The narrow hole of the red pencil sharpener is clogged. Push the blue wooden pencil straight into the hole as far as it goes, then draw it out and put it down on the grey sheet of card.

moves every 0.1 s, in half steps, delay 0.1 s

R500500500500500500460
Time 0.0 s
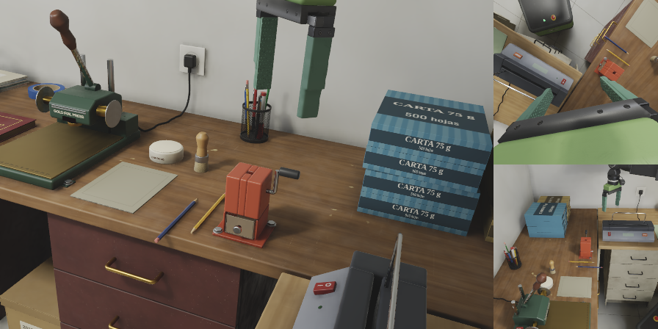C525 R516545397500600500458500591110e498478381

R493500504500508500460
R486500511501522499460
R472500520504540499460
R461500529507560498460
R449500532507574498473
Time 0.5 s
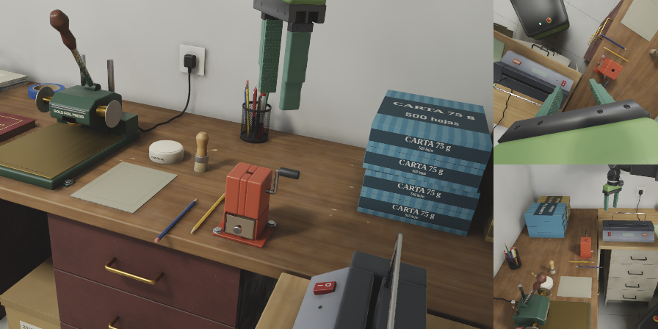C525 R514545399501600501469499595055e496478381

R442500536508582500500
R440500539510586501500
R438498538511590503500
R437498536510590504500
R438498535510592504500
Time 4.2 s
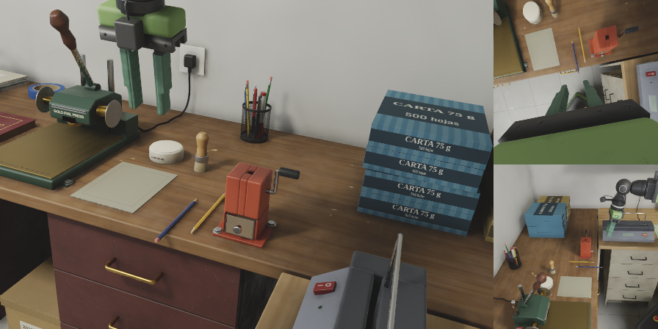C525 R469560420503598520595503468036e453494386

R500574500e501562501
R500572500e500562500
R500572500e501562501
R500574500e501562501
R500574500e501562501
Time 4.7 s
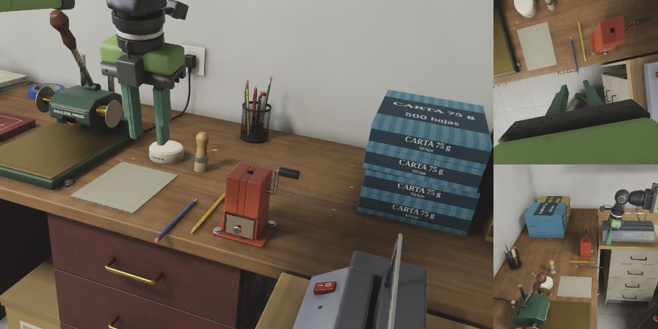C525 R468572420503598520595503468036e453506386

R500574500e500562503
R500574500e500562503
R500574500e501562501
R501574501e501562501
R501574501e501562501
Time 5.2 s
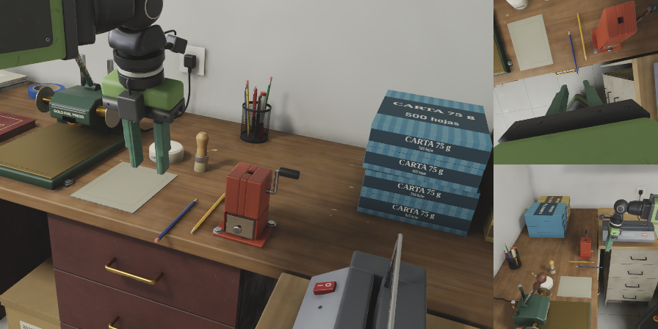C525 R468585420503598520595503468036e453519386

R500576500e501562504
R500574500e501562501
R500576500e501562501
R500574500e500562500
R501576499e501562501
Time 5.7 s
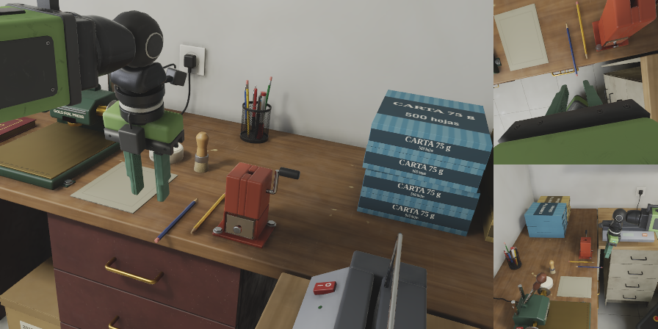C525 R468597420503598520595503468036e453531386

R501574499e500562500
R500572500e500562500
R500572500e500562500
R500572500e501562501
R500568500e500562500
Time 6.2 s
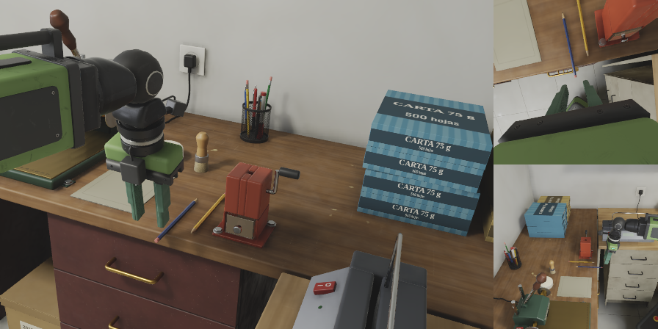C525 R469610420503598520595503468036e453544386

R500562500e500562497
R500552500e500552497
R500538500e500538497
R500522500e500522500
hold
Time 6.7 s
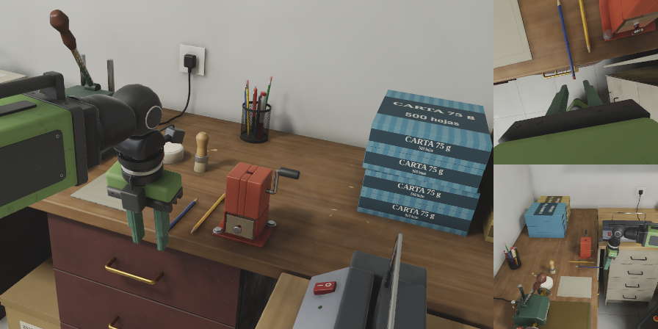C525 R468621420503598521595503468036e453555385

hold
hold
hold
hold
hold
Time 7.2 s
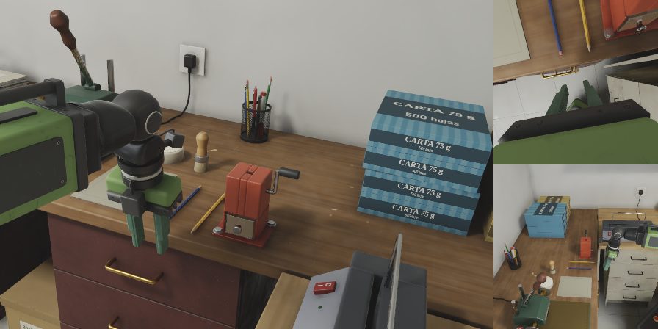C525 R468622420503598521595503468036e453557385

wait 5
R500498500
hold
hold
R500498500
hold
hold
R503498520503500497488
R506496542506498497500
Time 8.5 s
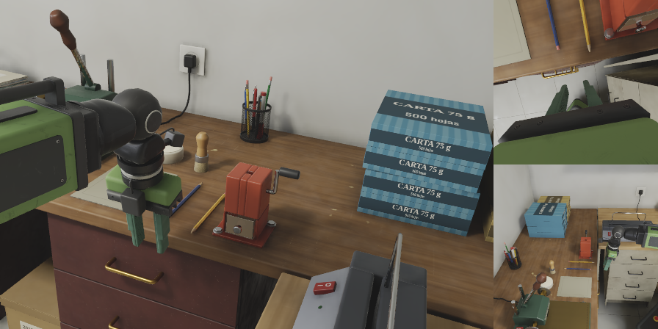C525 R468622420503598521595503468035e453556385

R508494572508498494500
R511494595508496494500
R513498610501496496500
R517504614493496499500
R517510597482496502500
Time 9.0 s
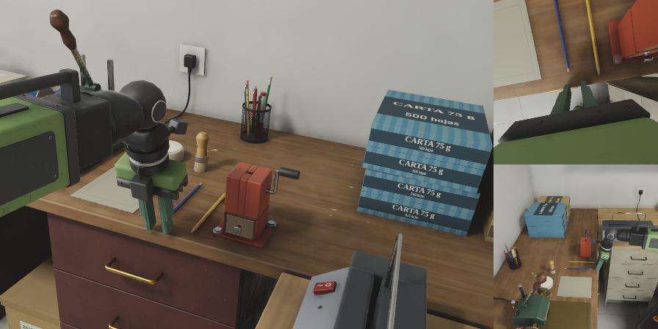C525 R470621435506597524596501470024e454556395

R514512572473498505500
R510510544475500506500
R506506523477500506500
R504504510
R503502503492500503500
